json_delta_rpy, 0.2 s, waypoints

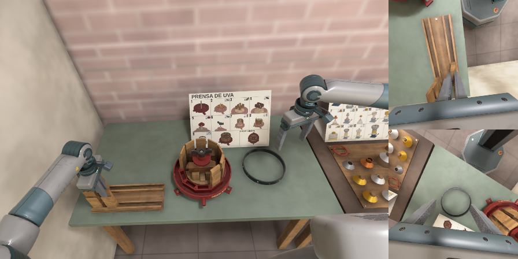R 546 -209 249, 0 0 -100, -24 97 0, 108. L 519 564 135, 0 1 -100, -99 13 0, 9. Base. Camera 30 228 925, 70 -7 -71, -15 -99 -5

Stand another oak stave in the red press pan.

{"right": {"position": {"x": -0.1, "y": -0.2, "z": 0.0}}, "left": {"position": {"x": 0.5, "y": -2.3, "z": 28.1}, "rotation": {"roll": 0.0, "pitch": -0.1, "yaw": 0.0}, "grip": 0.00}, "base": {"forward": 0.0, "left": -0.1, "turn_left": 0.0}}
